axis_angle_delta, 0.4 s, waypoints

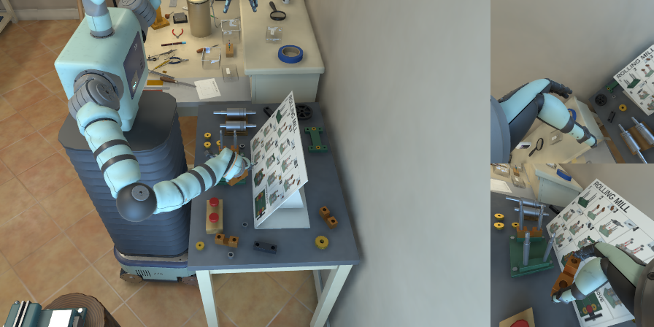R 403 -185 151, -25 16 -96, 71 70 -7, 70, tips 12 0 105, 18 82 105, 4 83 105. L 395 231 516, 0 0 -100, -98 -18 0, 81, tips 13 10 103, 18 -89 104, 3 -90 105. Base. Camera 469 -977 1113, -3 66 -75, 100 5 0

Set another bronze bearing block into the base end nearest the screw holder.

right position: -2.4 5.0 5.3; rotation: 0.40 0.05 -0.92 28.7; gripper: 5.5; thumb: 0.2 3.0 -0.2; index: -0.1 -2.0 0.1; middle: 0.0 -1.0 0.0
left position: 0.0 -0.1 0.0; rotation: -0.18 0.50 -0.85 0.8
